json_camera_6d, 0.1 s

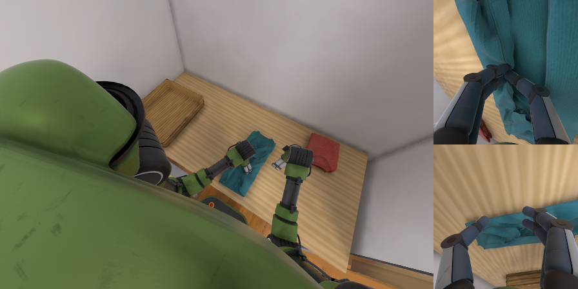R 337 87 787, -11 38 92, -69 64 -35, 56, tips 0 -37 146, 12 36 147, -12 36 146. L 168 149 839, 36 69 64, -50 -44 75, 0, tips 0 6 145, 12 -5 147, -12 -4 147. Base. Camera 843, 0 -45 -89
{"right": {"position": [0.337, 0.087, 0.787], "rotation": [0.719, 0.669, -0.187, -0.686, 0.640, -0.347], "gripper": 0.056, "thumb": [0.000, -0.037, 0.146], "index": [0.012, 0.036, 0.147], "middle": [-0.012, 0.036, 0.146]}, "left": {"position": [0.168, 0.149, 0.839], "rotation": [-0.791, 0.583, -0.185, -0.497, -0.437, 0.749], "gripper": 0.000, "thumb": [0.000, 0.006, 0.145], "index": [0.012, -0.005, 0.147], "middle": [-0.012, -0.004, 0.147]}, "base": [0.000, 0.000, 0.000]}

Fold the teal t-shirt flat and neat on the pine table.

{"right": {"position": [0.337, 0.087, 0.787], "rotation": [0.719, 0.669, -0.187, -0.686, 0.640, -0.347], "gripper": 0.056, "thumb": [0.000, -0.037, 0.146], "index": [0.012, 0.036, 0.147], "middle": [-0.012, 0.036, 0.146]}, "left": {"position": [0.165, 0.152, 0.840], "rotation": [-0.791, 0.583, -0.185, -0.497, -0.437, 0.750], "gripper": 0.000, "thumb": [0.000, -0.017, 0.131], "index": [0.012, 0.015, 0.136], "middle": [-0.012, 0.017, 0.136]}, "base": [0.000, 0.000, 0.000]}
